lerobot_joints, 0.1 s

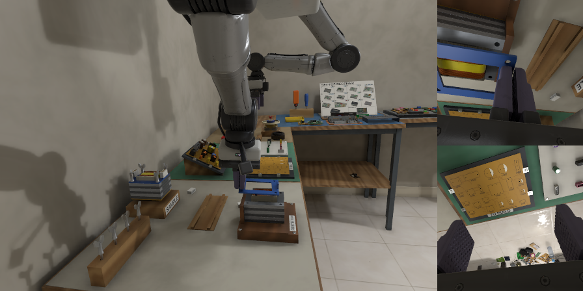R joints -42 9 1 139 7 -97 6, 142 -260 253, 0 0 -100, 1 -100 0, 94. L joints -1 60 -81 117 3 -47 4, 97 261 126, 9 -17 -98, 98 17 6, 2. Torso joints 655. Base. Camera -59 857 379, 32 -92 -25, -95 -31 -7
{"right_j1.pos": -41.7, "right_j2.pos": 8.5, "right_j3.pos": 0.8, "right_j4.pos": 139.3, "right_j5.pos": 7.0, "right_j6.pos": -97.1, "right_j7.pos": 5.7, "right_grip.pos": 100, "left_j1.pos": -1.2, "left_j2.pos": 60.0, "left_j3.pos": -81.2, "left_j4.pos": 116.7, "left_j5.pos": 2.6, "left_j6.pos": -47.0, "left_j7.pos": 3.8, "left_grip.pos": 2, "t1.pos": 655.1, "forward.pos": 0.0, "left.pos": 0.0, "turn_left.pos": 0.0}

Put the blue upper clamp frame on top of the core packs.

{"right_j1.pos": -41.7, "right_j2.pos": 8.5, "right_j3.pos": 0.8, "right_j4.pos": 139.3, "right_j5.pos": 7.0, "right_j6.pos": -97.1, "right_j7.pos": 5.7, "right_grip.pos": 100, "left_j1.pos": -1.8, "left_j2.pos": 59.4, "left_j3.pos": -82.5, "left_j4.pos": 116.8, "left_j5.pos": 1.0, "left_j6.pos": -47.4, "left_j7.pos": 1.7, "left_grip.pos": 0, "t1.pos": 655.2, "forward.pos": 0.0, "left.pos": -0.1, "turn_left.pos": 0.0}
